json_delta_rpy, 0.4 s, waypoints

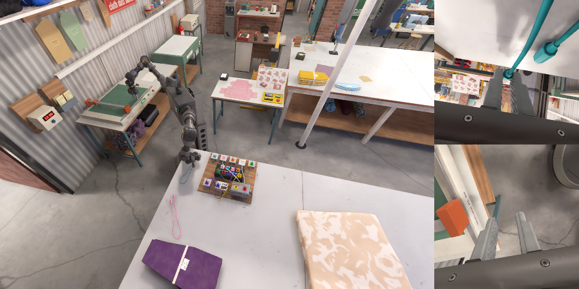R 438 -500 1081, 1 1 -100, -71 71 0, 27. L 109 498 917, -61 -52 -60, 64 -77 1, 12. Base. Camera 502 1616 2391, -31 -58 -75, -88 48 -1

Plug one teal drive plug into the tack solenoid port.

{"right": {"position": {"x": -0.8, "y": -0.6, "z": 0.1}, "rotation": {"roll": 0.0, "pitch": -0.1, "yaw": 0.0}}, "left": {"position": {"x": -17.6, "y": 13.1, "z": 104.6}, "rotation": {"roll": -3.5, "pitch": -15.6, "yaw": -5.4}, "grip": 0.00}}
